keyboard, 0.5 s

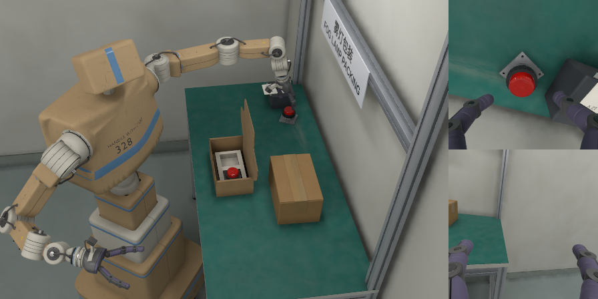R -284 1321 871, 98 7 -17, -15 -15 -98, 126, tips 0 -74 146, 0 74 147. L 269 1436 1803, 22 97 12, -49 0 87, 77, tips 0 47 146, 0 -47 146. Base. Camera 2340, 0 69 72, 100 1 0

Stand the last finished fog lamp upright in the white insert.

R> r1 L> d4 f17 k1
